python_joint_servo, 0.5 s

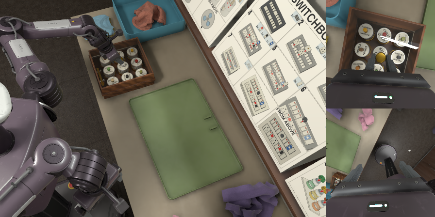R joints 169 23 -120 114 -69 68 -157, 334 -80 491, 0 0 -100, -48 -88 0, 110. L joints 90 135 -108 107 -50 -7 93, 194 650 116, 31 22 -93, 58 -82 0, 29. Torso joints 793. Base. Camera 503 -262 1327, -5 48 -87, 99 12 1
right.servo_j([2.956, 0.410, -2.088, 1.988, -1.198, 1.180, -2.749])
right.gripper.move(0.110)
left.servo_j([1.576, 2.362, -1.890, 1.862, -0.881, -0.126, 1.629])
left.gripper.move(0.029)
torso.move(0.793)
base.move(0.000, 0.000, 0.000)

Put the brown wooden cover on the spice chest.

right.servo_j([2.956, 0.412, -2.088, 1.990, -1.198, 1.179, -2.749])
left.servo_j([1.584, 2.351, -1.937, 1.850, -0.841, -0.138, 1.620])
left.gripper.move(0.000)
